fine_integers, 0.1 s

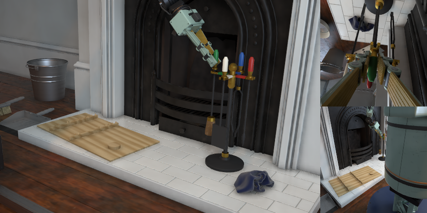R 837 -733 501, -1 -69 -72, 100 -2 0, 20. Base. Camera -617 -1477 794, 78 54 -30, 58 -82 3
83674,-73296,50068,17961,17560,-7147,1961,0,0,0

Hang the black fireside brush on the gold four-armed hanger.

83678,-73592,49387,17821,17535,-7123,1046,-2,13,-1
